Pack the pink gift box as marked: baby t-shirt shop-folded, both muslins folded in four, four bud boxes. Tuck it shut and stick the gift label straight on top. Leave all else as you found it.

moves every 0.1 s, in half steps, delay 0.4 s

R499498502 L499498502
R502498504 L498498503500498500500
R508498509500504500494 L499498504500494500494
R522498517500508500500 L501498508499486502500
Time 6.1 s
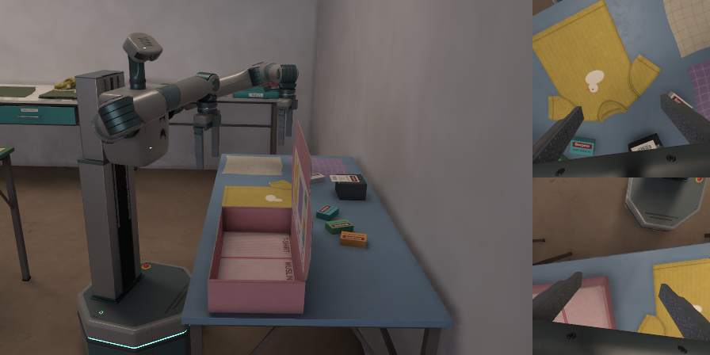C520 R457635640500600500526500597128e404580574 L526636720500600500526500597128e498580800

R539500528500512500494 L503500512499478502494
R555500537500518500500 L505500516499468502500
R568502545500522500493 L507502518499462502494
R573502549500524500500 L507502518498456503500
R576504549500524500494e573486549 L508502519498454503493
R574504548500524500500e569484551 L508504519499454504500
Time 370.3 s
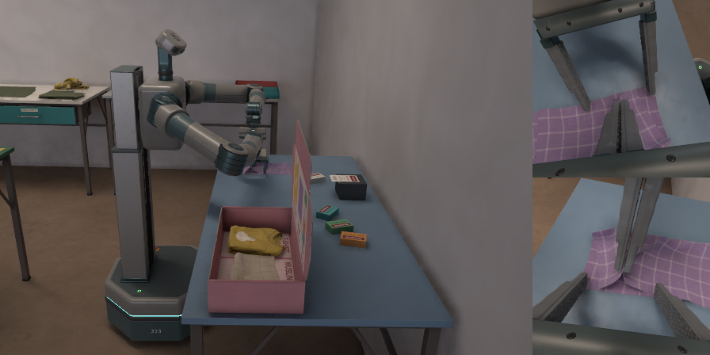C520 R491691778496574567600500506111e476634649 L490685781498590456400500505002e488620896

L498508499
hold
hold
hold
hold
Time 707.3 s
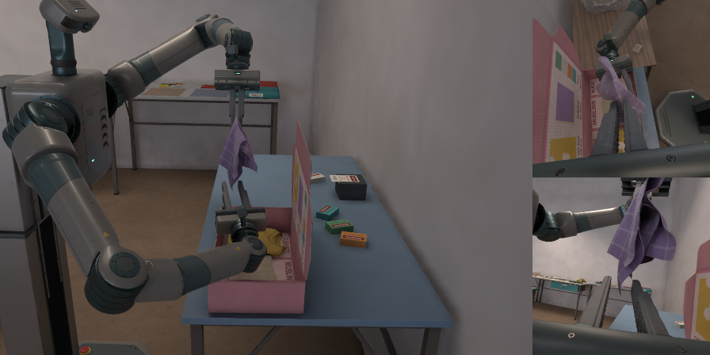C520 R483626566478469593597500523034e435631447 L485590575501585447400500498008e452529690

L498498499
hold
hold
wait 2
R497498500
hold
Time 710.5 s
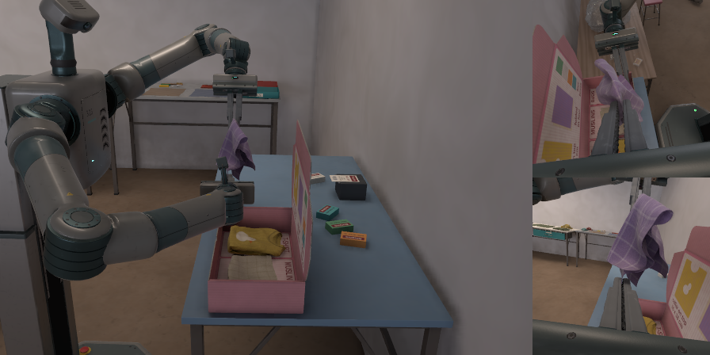C520 R480617555494515599600501506002e427600427 L483592578502576435400500498008e449537700

R493454482457500500500 L492504501487500500500
R493452482457500500500 L492504501486500499500
R493450482457500500500 L492504501486500499500
R493450482458500498500 L492504501486500499500
R493450482458500498500 L492504501487500500500
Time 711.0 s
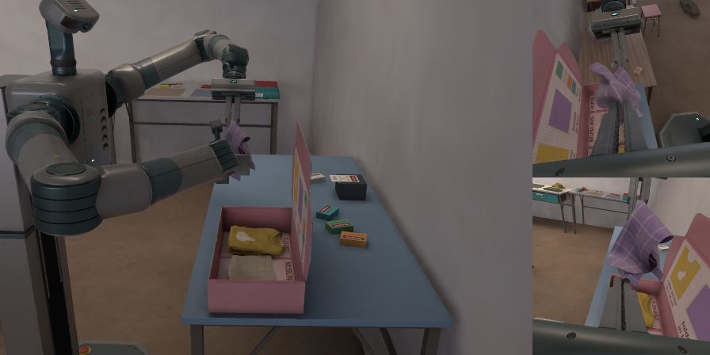C520 R480609551498543590600500502002e427579424 L481593579502570429400500498008e448543705

R492448484458500498500 L492504501487500500500
R494448485457502500500e525406542 L494502501486500499500
R494448488457502500500e526404548 L494502501486500499500
R495450491457500500500 L494500501486500499500
R494450495458500498500 L496500499487500500500
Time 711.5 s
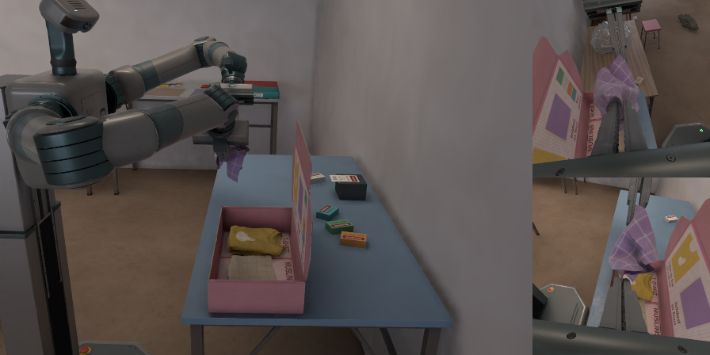C520 R479599547498567574600500503002e430561428 L480594579502563423400500498008e446549709

R494452498458500498500 L495500496487500500500
R495452504458500498500 L496500495487500500500
R494452508457500500500 L495500494486500499500
R495450514457500500500 L495500494486500499500
R495450516458500498500e524410597 L495498494486500499500
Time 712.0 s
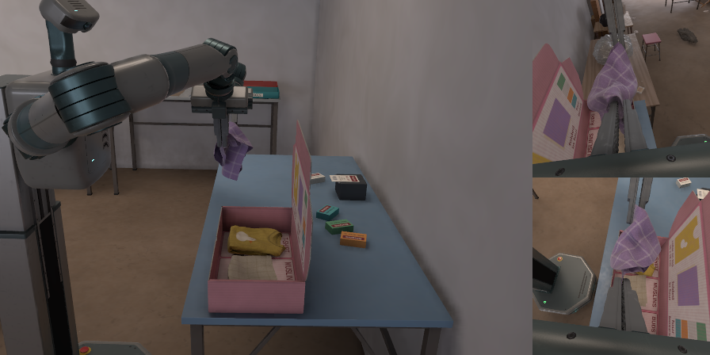C520 R478589545499586551600500502002e435542437 L480595579502555417400500498008e445555713

R494450521458500498500 L493498492487500500500
R493450522458500498500 L495496491487500500500
R494450524458502498500 L493498489487500500500
R496454525461500498500 L496498489488500499500
R496458525466500499500 L496498492488500499500
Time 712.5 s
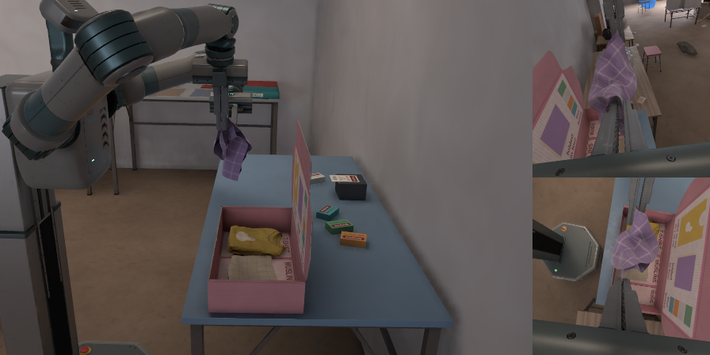C520 R477580547499597523600500503002e441524453 L479595577502547412400500498008e444561715

R495468519474500500500 L496496492
R496478512483500499500 L496498495494500501500
R496488505 L496498495497500500500
hold
hold
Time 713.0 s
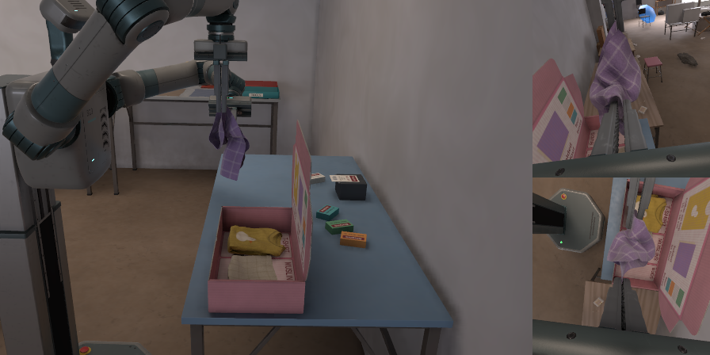C520 R477570553500600495600500503002e443508475 L479595576502539408400500498008e444567716

hold
hold
hold
hold
R498498496 L496498495
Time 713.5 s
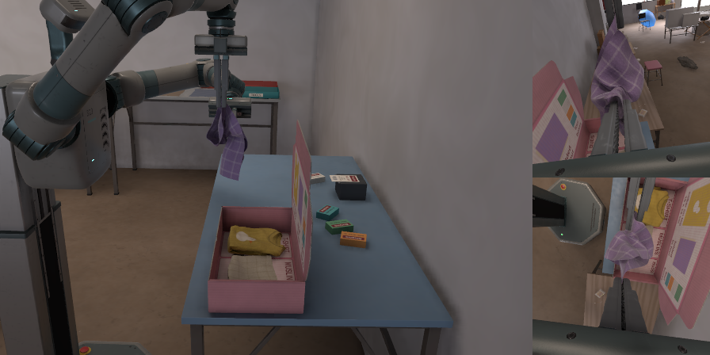C520 R477568554500599490600500503002e444505482 L479595575502537407400500498008e444569716

hold
hold
hold
hold
R497498498 L497498500500500500504
L497498500500500500526
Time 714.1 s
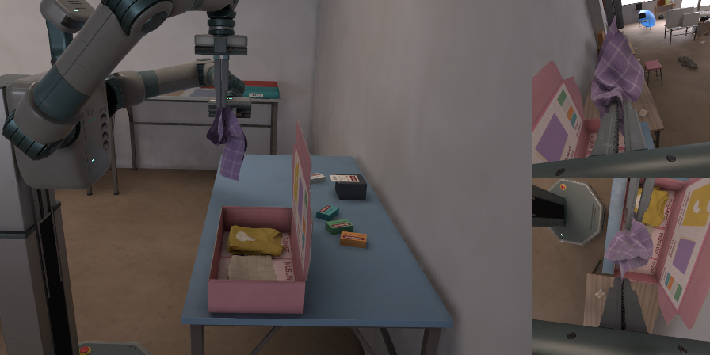C520 R477568554500599490600500503002e444505482 L479595575502537407400500498008e445568716

L496496505498500499500
L496496512496500499506
L495498529490500500500
L494502546483500499500
L493508558480500500500e444576546
L491514567480500500500
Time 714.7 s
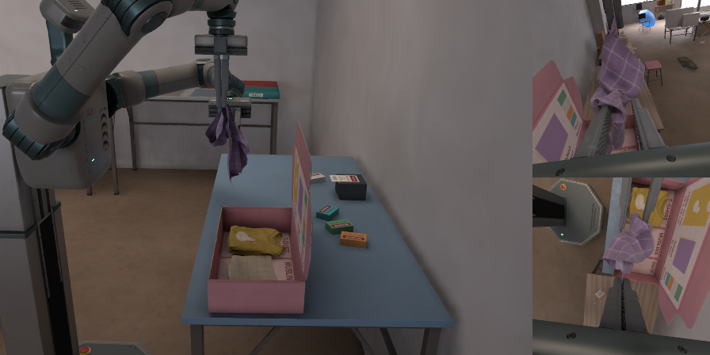C520 R477568554500599490600500503002e444505482 L479595575502537407400500498034e444569716

L490518568483500499500
L489522567483500499500
L490524565486500499500
L490526565487500500500
L491524561490500500500
